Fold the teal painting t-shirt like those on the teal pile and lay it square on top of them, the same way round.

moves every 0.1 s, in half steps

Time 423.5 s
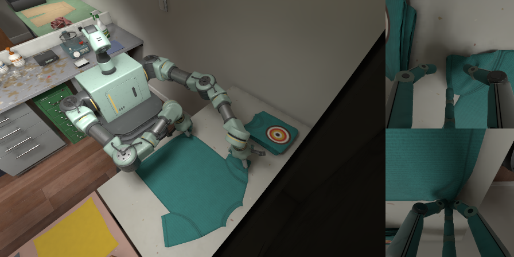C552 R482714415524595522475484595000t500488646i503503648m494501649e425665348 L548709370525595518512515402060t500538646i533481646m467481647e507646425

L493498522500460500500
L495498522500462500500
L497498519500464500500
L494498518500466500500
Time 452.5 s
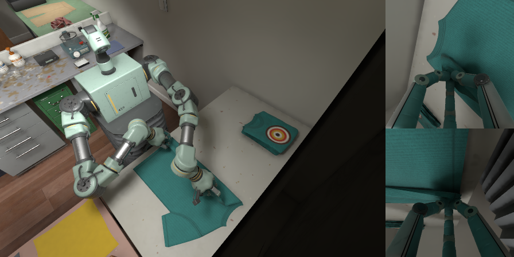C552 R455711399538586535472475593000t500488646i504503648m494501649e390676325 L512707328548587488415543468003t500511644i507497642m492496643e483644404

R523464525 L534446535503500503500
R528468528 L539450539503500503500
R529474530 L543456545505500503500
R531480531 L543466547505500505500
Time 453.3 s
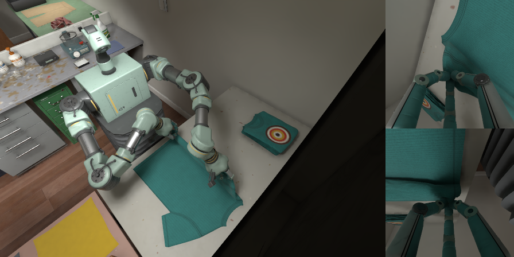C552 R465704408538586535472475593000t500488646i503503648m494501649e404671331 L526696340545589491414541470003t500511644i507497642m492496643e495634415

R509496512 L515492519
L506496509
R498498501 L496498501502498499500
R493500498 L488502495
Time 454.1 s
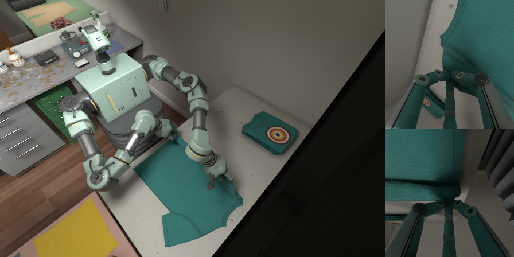C552 R463705407539585536472473592000t500488646i504503648m494501649e402673331 L524697338547588495415543470003t500511644i507497642m492496643e492635412

R482512486503498495500 L474520478505496495500
R482514486503500497500 L474524480504496493500
R484516488503500497500 L477528483504496493500
R485516490503500495500 L479530485504498493500
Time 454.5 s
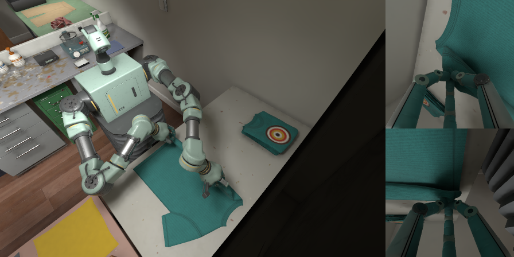C552 R460708404541583538471472592000t500488646i504503648m494501649e397677328 L520702334550587499417547470003t500511644i507497642m492496643e484640406

R487518491503500495500e466518490 L482530488505498495500
R490516492503500497500 L483526492505498495500
R493514496503500497500 L486522495
R493510498 L491516498503498497500
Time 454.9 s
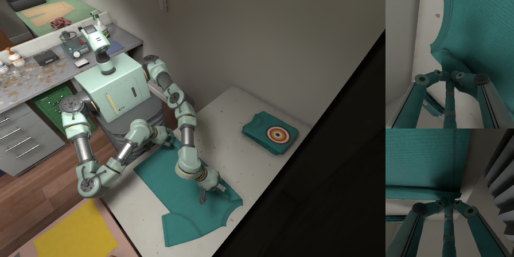C552 R459711402543581540470471591000t500488646i504503648m494501649e392680327 L517707332552585502419550470003t500511644i507497642m492496643e478645401

L494510500
hold
R499500502
hold
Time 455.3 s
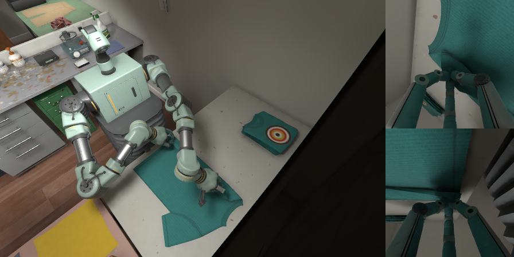C552 R459711402543581540470471591000t500488646i504503648m494501649e390681327 L517708332553585503419551470003t500511644i507497642m492496643e475648400

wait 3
L500496506
hold
hold
R501496502 L500494508
L503490512498500501500
R501492504 L510484514497502503500
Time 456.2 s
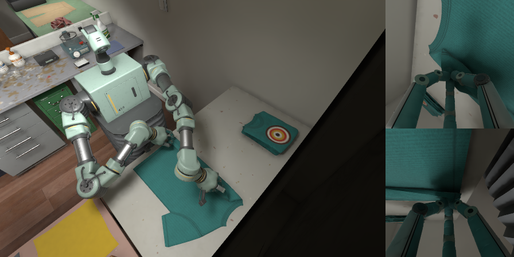C552 R459711402543581540470471591000t500488646i504503648m494501649e390681327 L517707332553585503419551470003t500511644i507497642m492496643e476647400

R502490506 L515476517497502505500
R504488507 L520470522496502507500
R504488507 L521464525496502507500
R506486509 L527464530494504508500
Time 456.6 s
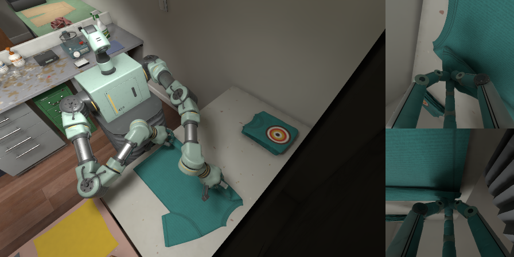C552 R459710402543581540470471591000t500488646i504503648m494501649e391680327 L520703334550587500417548470003t500511644i507497642m492496643e483642404

R507486511 L531466533494504508500
R509486510 L536470536494504510500e554488542
R509488510 L539476537496504509500e548490541
R509490510 L537484538496504509500e548498541
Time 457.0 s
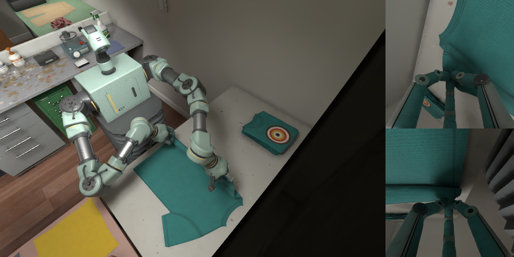C552 R460708404543581540470471591000t500488646i504503648m494501649e394679327 L526699340545589496414542471003t500511644i507497642m492496643e492637412

R507490511 L536490536496504507500e541496539
R506492509 L531496533496502507500
R506492509 L528498528495502505500
L520498522497502505500
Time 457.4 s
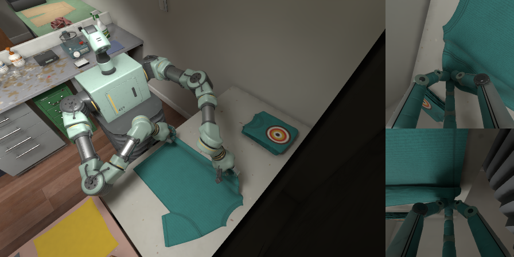C552 R462707405543581540470471591000t500488646i504503648m494501649e396678328 L532698345541591493412538471003t500511644i507497642m492496643e499636419

L512496515
L502498508
L496498501
R496500499 L488498493501498498500
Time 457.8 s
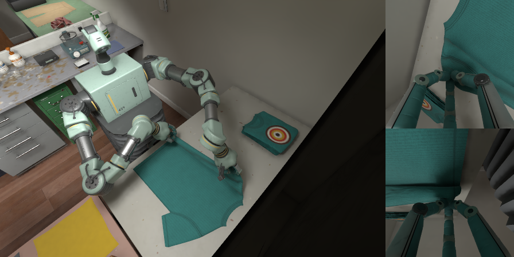C552 R462707405543581540470471591000t500488646i504503648m494501649e396678328 L533698346540591492411537472003t500511644i507497642m492496643e501636421

R493500498 L482500488
R491502496 L476500481503498495500
R491502496 L472502479502498493500
R490504494 L467504476504498493500
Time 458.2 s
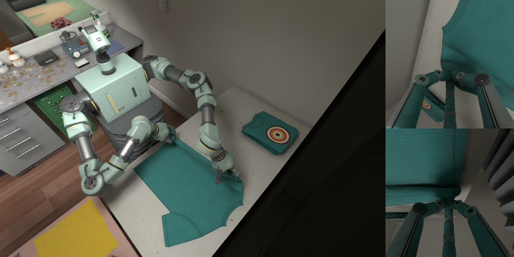C552 R461707405543581540470471591000t500488646i504503648m494501649e395678328 L530698343542590494413539471003t500511644i507497642m492496643e497636417

R488506495 L464510474504496493500
R488508495 L466516474504496493500
R489510497 L468522473504496491500
R491510496 L469526477504496491500
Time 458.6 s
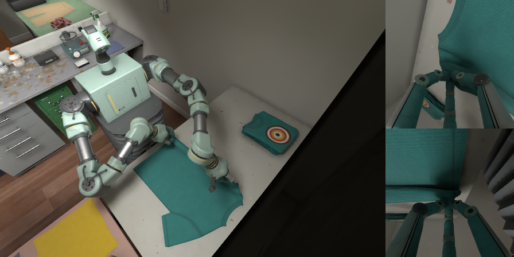C552 R459709403543581540470471591000t500488646i504503648m494501649e393679327 L525701338546589497415544470003t500511644i507497642m492496643e490639410

R493510498 L472528479504496491500
R493510498 L475530482504498493500
R494510500 L479530485504498493500
R496510499 L482528488
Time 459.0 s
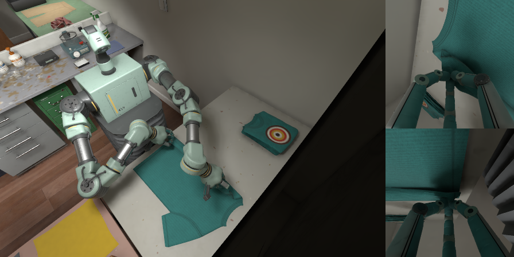C552 R458711402543581540470471591000t500488646i504503648m494501649e391681327 L521706334550586500418548470003t500511644i507497642m492496643e483645404

R496508499 L485522491503498495500
L489514497501498496500
R498502501 L492510500
R499500502
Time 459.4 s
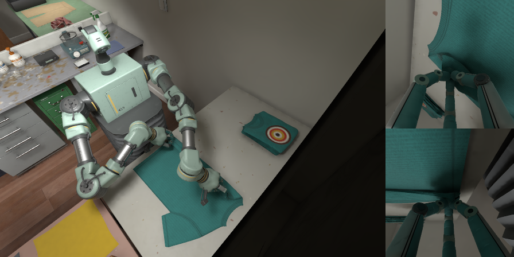C552 R458712402543581540470471591000t500488646i504503648m494501649e390682327 L519710332553585502419551470003t500511644i507497642m492496643e478649401

hold
hold
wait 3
Le488502493
hold
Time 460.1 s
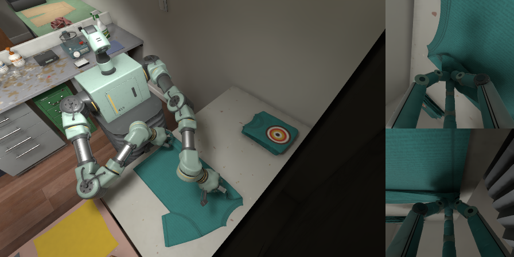C552 R458713402543581540470471591000t500488646i504503648m494501649e390682327 L519711332553585502419551470003t500511644i507497642m492496643e477649401

L499496504500500500500e478496487
Le479494489
hold
R499500502t500527482i465478464m537481464 L497498505t500480487i475514479m526514479e483500492
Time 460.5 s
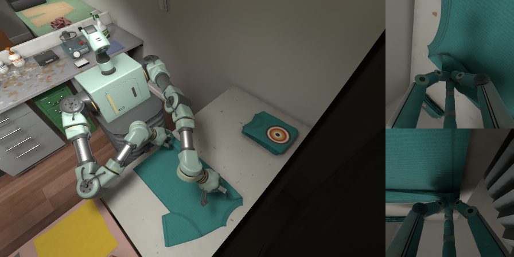C552 R458712402543581540470471591000t500488646i504503648m494501649e390682327 L519710332553585503420551470003t500511644i507497642m492496643e475646399

R499502502t500513491i483489482m519491482 L495500503t500494495i490505492m511505492
R498502501t500495499i507503496m495505496 L495500503t500510501i510494502m492494501
R498504501t500489500i516508498m486511498 L494502502t500516503i517489504m484490504
R498504499t500486502i519508500m484512500 L496504501t500518504i520487505m482488504
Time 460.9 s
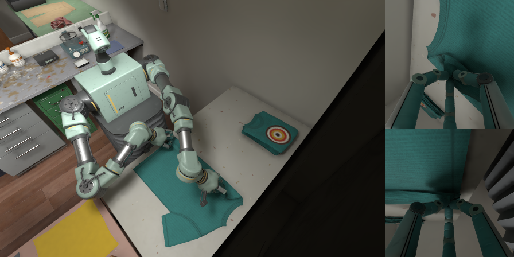C552 R458713402543581540470471591007t500485645i508506645m491504645e389682327 L518711332553585502419551470017t500519644i513493643m487493644e473646399

R498504499t500491502i514507502m488509502 L496504499t500510502i513492503m488493503
R496502499t500497501i505503501m495503501 L497502495t500503501i505497501
R496498499 L497498490498502501500t500499500m499500500
R493498498499500502500t500501500 L495498489497502503500i499501500m501500500e450566482
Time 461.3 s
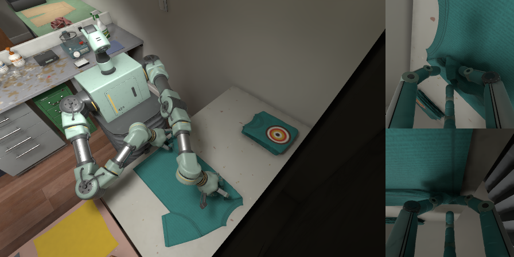C552 R457714401543581540470471591032t500476647i521512646m480512647e388683326 L518712330553585502419551470042t500529647i525485647m475486646e469651397

R490500492 L487498491495502503500e465544486
R484502488497500503500 L480502493495502505500
R479502485497500503500 L475502492495504503500
R479500485497500503500 L478506495495504505500
